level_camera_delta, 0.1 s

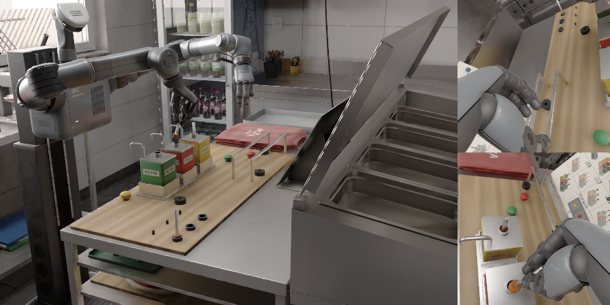R -172 417 1666, -28 96 6, 88 23 41, 0, tips 17 38 124, 24 53 125, 6 54 125, -13 42 58. L 38 408 1869, -1 100 0, -16 0 99, 36, tips 17 -21 124, 26 -73 124, 6 -73 124, -13 -40 67. Base. Camera 649, -1 31 95, 100 2 0

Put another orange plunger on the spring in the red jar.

R500504499500500500501t501509497i500496499m500495498r500499500 L500500499500500500501t500500500i500500500m500500500r500500500 B500500500
